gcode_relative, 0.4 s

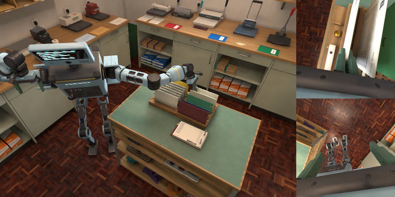R 382 -202 434, 0 0 -100, 0 -100 0, 110. L 195 903 127, 33 38 -87, 75 -66 -1, 4. Base. Camera 1313 334 1166, -72 11 -69, 15 99 0

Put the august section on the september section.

T2 G91 G1 X-0.2 Y-0.8 Z67.8 A0.0 B-0.1 C-0.2 S0.3
